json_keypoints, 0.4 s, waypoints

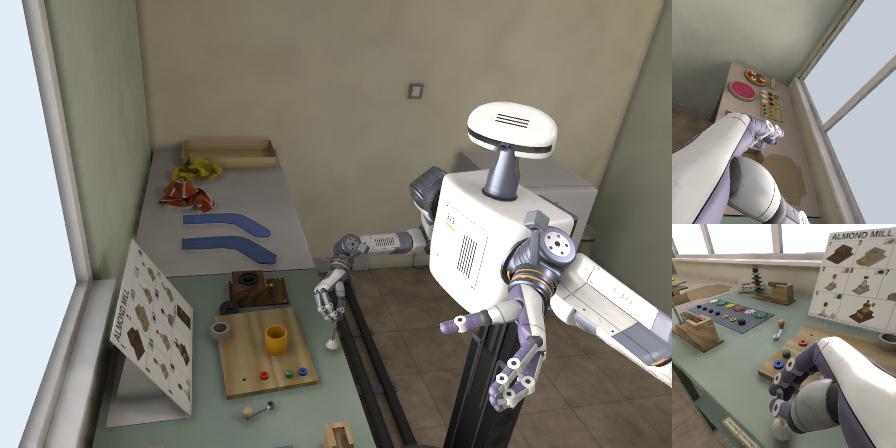R 329 -213 111, 0 69 -72, 97 16 16, 1, tips 15 37 124, 24 52 125, 7 55 125, -10 40 65, -21 39 59. L 452 436 572, 92 -6 -39, -3 -100 7, 96, tips 15 12 123, 21 -106 124, 4 -106 125, -13 -107 122, -28 -104 102. Base. Camera 858 826 1040, -38 -79 -48, -92 40 8
{"right": {"points": [328.5, -295.6, 197.4, 318.2, -214.3, 109.1, 339.0, -210.8, 112.4], "thumb": [15.1, 37.4, 124.4], "index": [23.7, 52.3, 125.2], "middle": [6.7, 55.1, 125.4], "ring": [-9.7, 40.4, 64.8], "little": [-21.4, 39.0, 58.6]}, "left": {"points": [341.5, 442.8, 618.0, 450.3, 378.4, 575.9, 453.8, 494.0, 567.5], "thumb": [15.0, 12.0, 123.1], "index": [21.1, -105.6, 124.2], "middle": [4.0, -106.2, 125.3], "ring": [-12.6, -106.9, 121.5], "little": [-28.2, -104.4, 102.2]}, "base": [0.0, 0.0, 0.000]}

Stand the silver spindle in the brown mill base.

{"right": {"points": [328.6, -295.6, 204.3, 319.0, -214.1, 116.1, 338.5, -210.9, 119.3], "thumb": [16.3, 49.0, 120.4], "index": [22.6, 48.3, 123.8], "middle": [5.6, 49.0, 122.4], "ring": [-9.7, 40.3, 61.0], "little": [-20.5, 39.6, 54.9]}, "base": [-0.1, -0.2, 0.000]}
